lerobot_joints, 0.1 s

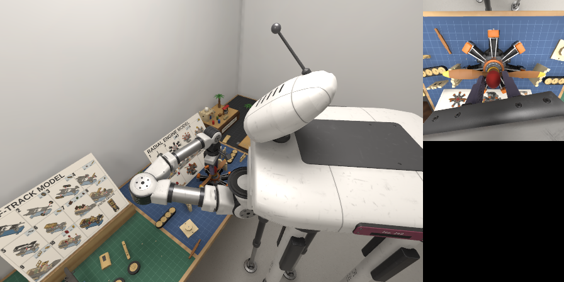R joints -12 100 78 140 74 90 67, 388 -263 160, -1 0 -100, 28 96 -1, 39. Torso joints 622. Base. Camera 283 451 965, 12 -75 -65, -99 -12 -3
{"j1.pos": -11.6, "j2.pos": 99.9, "j3.pos": 77.6, "j4.pos": 139.9, "j5.pos": 73.8, "j6.pos": 89.7, "j7.pos": 66.6, "grip.pos": 35, "t1.pos": 622.1, "forward.pos": 0.0, "left.pos": 0.0, "turn_left.pos": 0.0}

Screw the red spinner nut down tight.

{"j1.pos": -12.5, "j2.pos": 103.6, "j3.pos": 78.7, "j4.pos": 140.1, "j5.pos": 72.7, "j6.pos": 86.0, "j7.pos": 39.6, "grip.pos": 35, "t1.pos": 622.2, "forward.pos": -0.1, "left.pos": -0.1, "turn_left.pos": 0.0}
